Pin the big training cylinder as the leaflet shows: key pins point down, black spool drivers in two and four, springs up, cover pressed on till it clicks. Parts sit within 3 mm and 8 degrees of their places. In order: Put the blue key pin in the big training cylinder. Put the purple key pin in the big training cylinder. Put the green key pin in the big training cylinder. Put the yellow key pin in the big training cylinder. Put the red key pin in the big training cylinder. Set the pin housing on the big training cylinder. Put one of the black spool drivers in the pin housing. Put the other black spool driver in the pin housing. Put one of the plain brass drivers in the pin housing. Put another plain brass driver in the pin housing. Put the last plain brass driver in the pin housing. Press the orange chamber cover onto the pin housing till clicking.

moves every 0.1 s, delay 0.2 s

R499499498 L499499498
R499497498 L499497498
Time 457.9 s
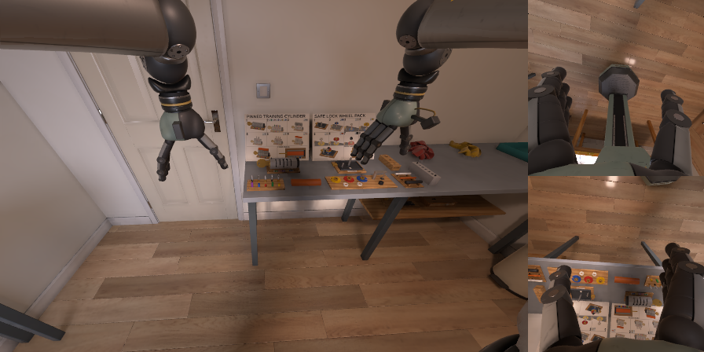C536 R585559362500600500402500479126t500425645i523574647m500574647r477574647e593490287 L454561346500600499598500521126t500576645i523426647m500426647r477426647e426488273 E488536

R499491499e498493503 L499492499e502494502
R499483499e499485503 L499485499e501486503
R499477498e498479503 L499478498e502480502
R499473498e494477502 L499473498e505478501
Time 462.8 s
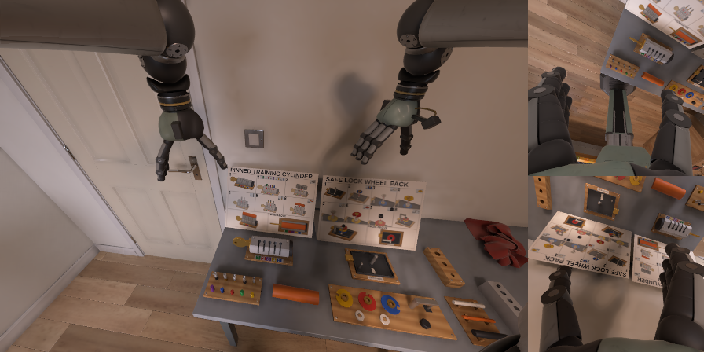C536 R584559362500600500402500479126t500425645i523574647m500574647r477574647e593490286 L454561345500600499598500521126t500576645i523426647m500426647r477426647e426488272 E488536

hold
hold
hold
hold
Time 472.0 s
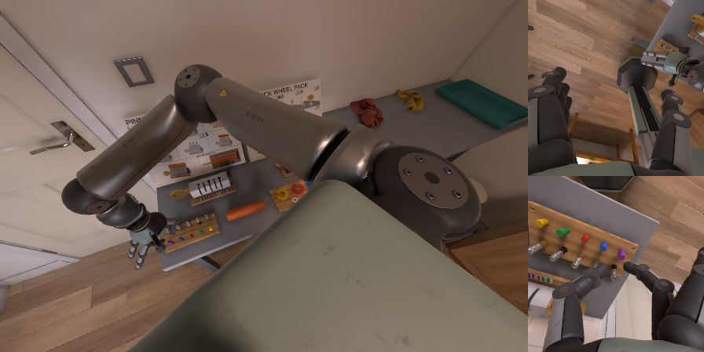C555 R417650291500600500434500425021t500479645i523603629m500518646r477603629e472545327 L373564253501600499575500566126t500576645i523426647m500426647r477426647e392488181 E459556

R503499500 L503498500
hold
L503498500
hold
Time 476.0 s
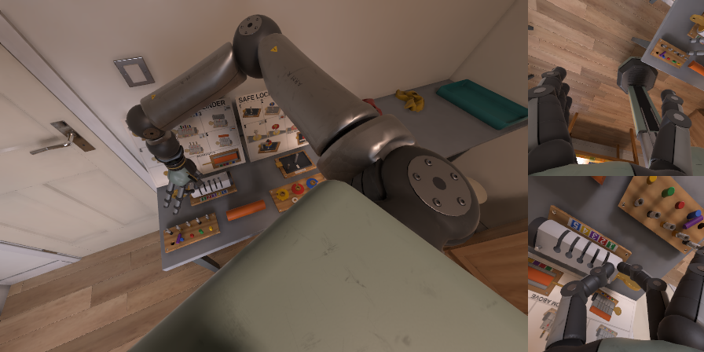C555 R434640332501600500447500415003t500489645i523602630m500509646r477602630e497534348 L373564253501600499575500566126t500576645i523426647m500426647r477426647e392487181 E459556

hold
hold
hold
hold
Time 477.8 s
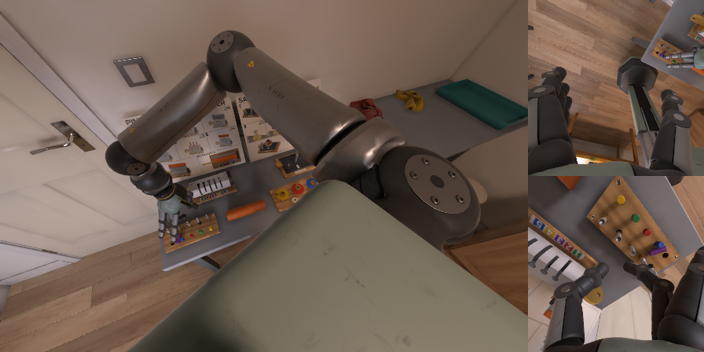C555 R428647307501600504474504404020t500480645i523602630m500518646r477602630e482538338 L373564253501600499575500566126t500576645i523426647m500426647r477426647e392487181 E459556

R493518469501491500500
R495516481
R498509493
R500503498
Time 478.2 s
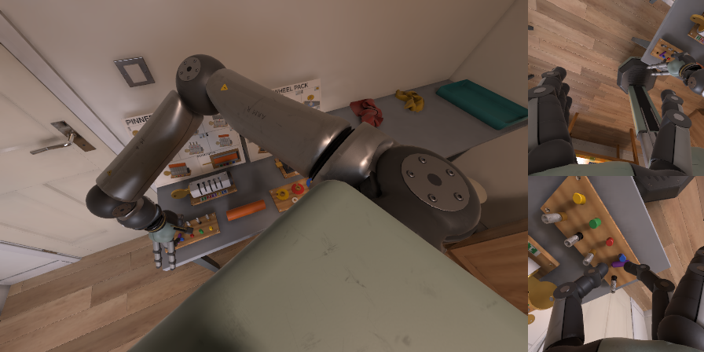C555 R424655293501600506488506401021t500480645i523602630m500519646r477602630e472544328 L373564254501600499575500566126t500576645i523426647m500426647r477426647e392487182 E459556

hold
hold
R502506499500498500500
R501512500500496500500
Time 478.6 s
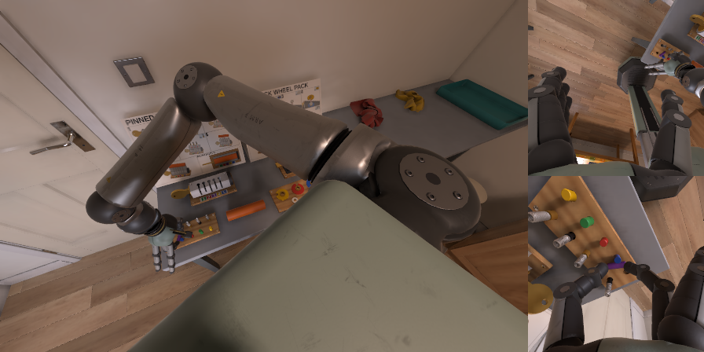C555 R424656292500600506488506401021t500480645i523602630m500519646r477602630e472544327 L373564254501600499575500566126t500576645i523426647m500426647r477426647e392487181 E459556

R501513500
R501510500t500502500m500499500
R501506500t500506500m500495500
R501502500
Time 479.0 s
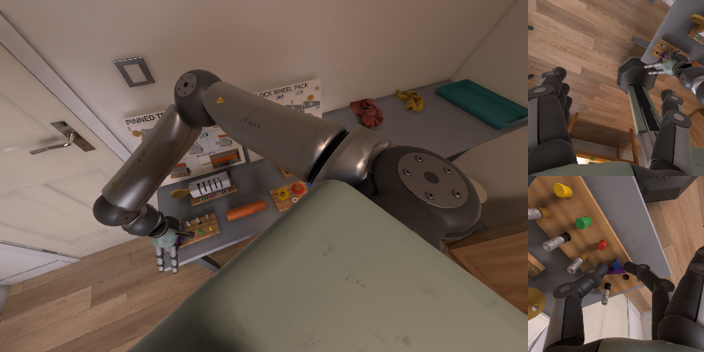C555 R424662292500600506491506401021t500480645i523602630m500519646r477602630e471548326 L373564254501600499575500566126t500576645i523426647m500426647r477426647e392487181 E459556

Rt500506500m500495500
Rt500505500m500495500
Rt500501500m500499500
Rt500504498i500499500m500494497r500499500
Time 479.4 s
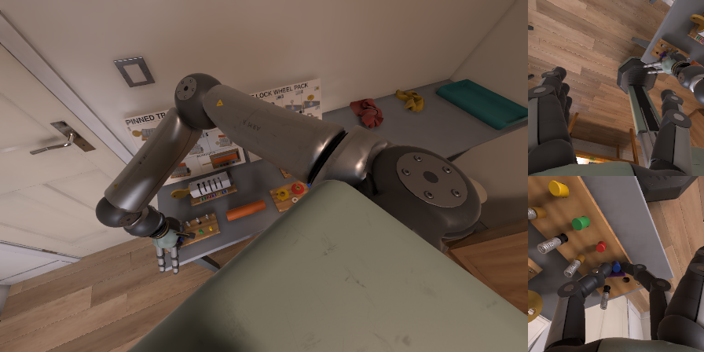C555 R424662292500600506491506401010t500486645i523602630m500513647r477602630e471549326 L373564254501600499575500566126t500576645i523426647m500426647r477426647e392487181 E459556

Rt500508496i500496503m500488494r500496503
Rt500511495i500494505m500485493r500494505
R501497501i500494505m500486494r500494505
R500493502i500496503r500496503
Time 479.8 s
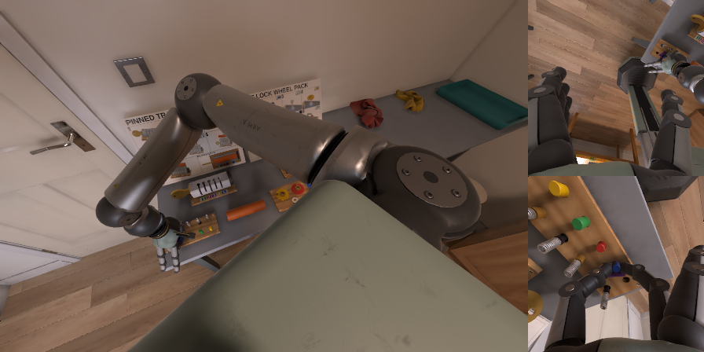C555 R424662292500600506491506401007t500487645i523595635m500512646r477595635e471549326 L373564254501600499575500566126t500576645i523426647m500426647r477426647e392487181 E459556

R500488501i500497502r500497502
R501482500i500497502r500497502
R501473500
R502465502i500497502r500497502e506475505
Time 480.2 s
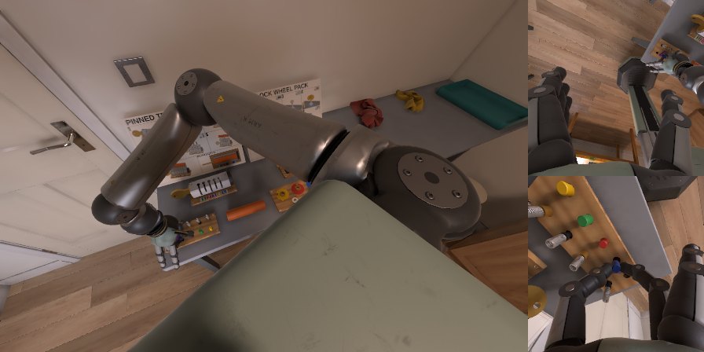C555 R424658293500600506491506401007t500487644i523590639m500512646r477590639e472545327 L373564254501600499575500566126t500576645i523426647m500426647r477426647e392487181 E459556

R508464513500502500500e512475511
R514469526500505500500e521478520
R518482537499508500500e527487526
R522494544498509500500e530496528
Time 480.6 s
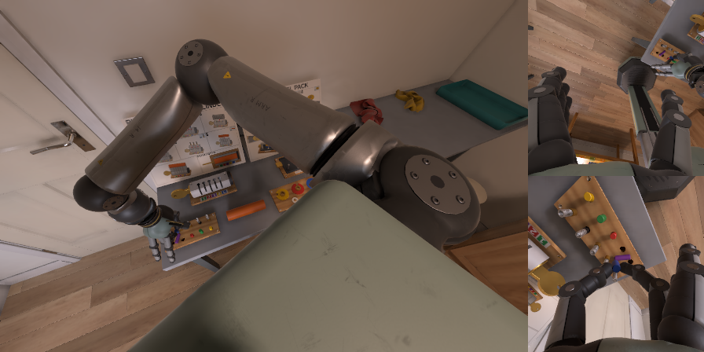C555 R426643299500600506488506401007t500487644i523588641m500512646r477588641e478535333 L373564254501600499575500566126t500576645i523426647m500426647r477426647e392487182 E459556

R523500547498509500500e533498528
R523500547499509500500
R523499545499509500500
R523499545499509500500
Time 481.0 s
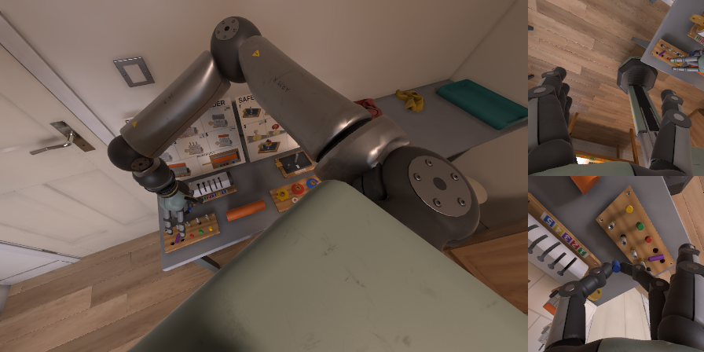C556 R435642318500600503475503403007t500487644i523588641m500512646r477588641e492533344 L373564253501600499575500566126t500576645i523426647m500426647r477426647e392487181 E459556

R523500546499509500500
R522500546499509500500
R522499545499509500500e528498512
R521500542499508501500
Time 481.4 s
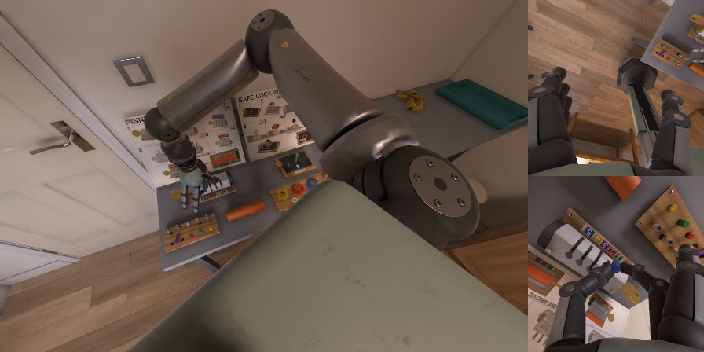C555 R444642338501600501461501408007t500487644i523588641m500512646r477588641e507534353 L373564253501600499575500566126t500576645i523426647m500426647r477426647e392487181 E459556

R516503532500506501500
R510506519500504500500
R505504509
R502501502
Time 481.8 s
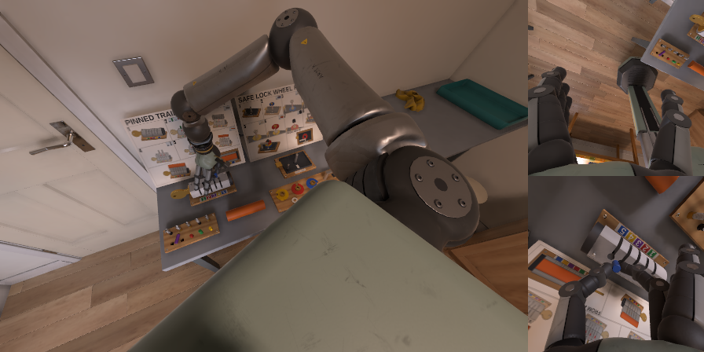C556 R451644352500600500453500412007t500487644i523588641m500512646r477588641e515534356 L373564253501600499575500566126t500576645i523426647m500426647r477426647e392487181 E459556

hold
hold
hold
hold
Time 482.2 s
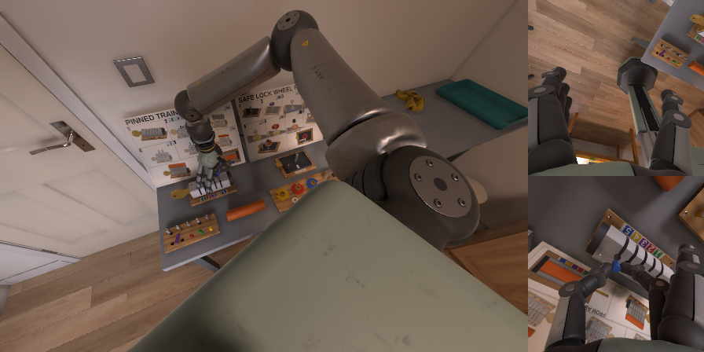C556 R451644353500600500453500412007t500487644i523588641m500512646r477588641e515535356 L373564253501600499575500566126t500576645i523426647m500426647r477426647e392487181 E459556

R500501501494500496500
R500503501488500491500
R499504501487500491500
R499504501489500492500
R500507500493500495500
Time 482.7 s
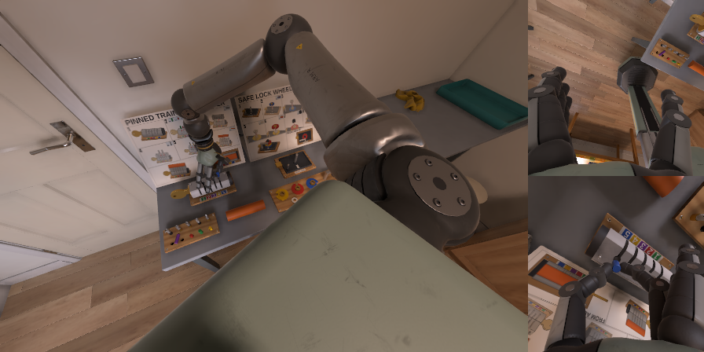C556 R451645353509599489452494412007t500487644i523588641m500512646r477588641e508537354 L373564253501600499575500566126t500576645i523426647m500426647r477426647e392487181 E459556

R501509499
R502507499
hold
hold
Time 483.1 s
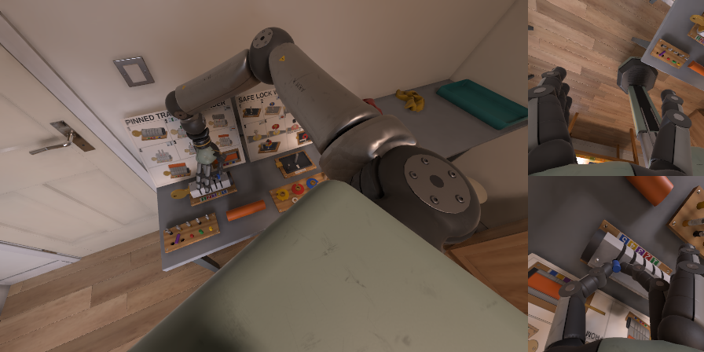C556 R451649353515597480452489413007t500487644i523588641m500512646r477588641e504541353 L373564253501600499575500566126t500576645i523426647m500426647r477426647e392487181 E459556

R501499500
Rt500508497m500489496
R501498500t500503499m500496499
Rt500499500m500501500
hold
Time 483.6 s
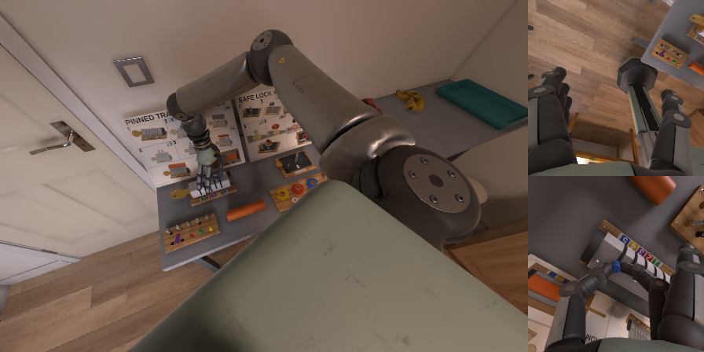C556 R451649353514597480452490413007t500487645i523588641m500512646r477588641e504541353 L373564253501600499575500566126t500576645i523426647m500426647r477426647e392487181 E459556

Rt500499500
Rt500499500m500500499
R501499499t500497500m500503500
R501498499t500496500m500504500
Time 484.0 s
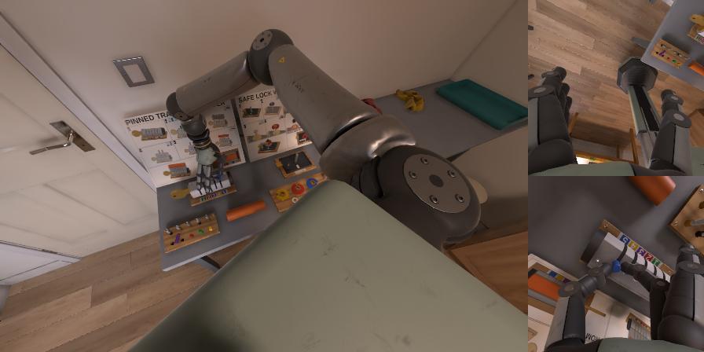C556 R451649353514597481452490413010t500486645i523588641m500514646r477588641e504541353 L373564253501600499575500566126t500576645i523426647m500426647r477426647e392487181 E459556

R501497499t500496499i500502499r500502499
R502493500t500497500i500508494r500508494
R502489500t500498500i500511492r500511492
R501485499i500510492r500510492
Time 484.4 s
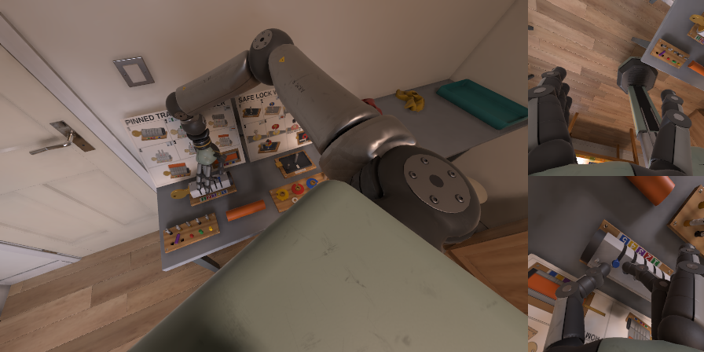C556 R451648353514597481452490413017t500482645i523589640m500517646r477589640e505540353 L373564253501600499575500566126t500576645i523426647m500426647r477426647e392487181 E459556

R501483499t500499500i500508494r500508494
R501488500r500504496
Ri500503497m500501501
hold
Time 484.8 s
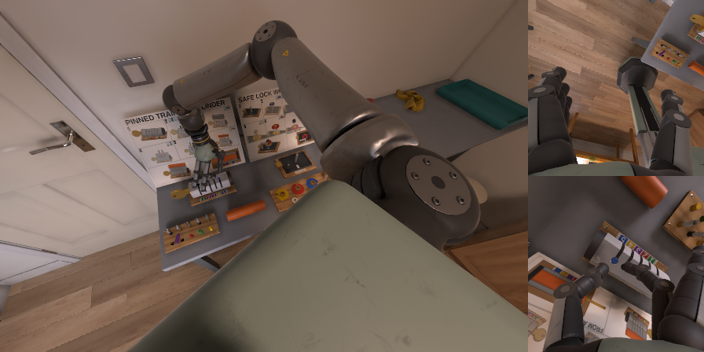C556 R451642353514597481452490413019t500481645i523601631m500518646r477600632e506536353 L373564253501600499575500566126t500576645i523426647m500426647r477426647e392487181 E459556

Ri500503497r500502499
hold
hold
hold
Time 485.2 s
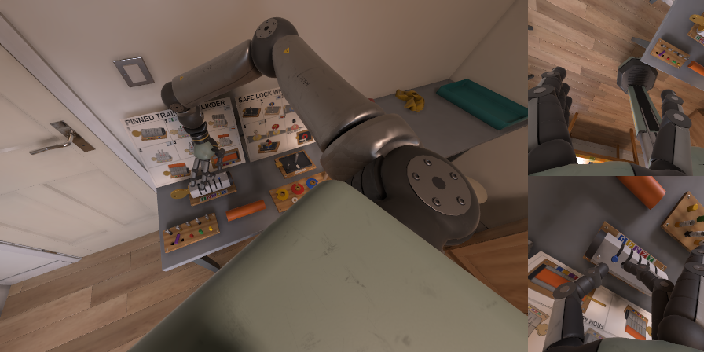C556 R451641353514597480452490413020t500480645i523600632m500519647r477603629e506536353 L373564253501600499575500566126t500576645i523426647m500426647r477426647e392487181 E459556

hold
Rt500499501
Rt500492503m500508502
Rt500474506m500526505
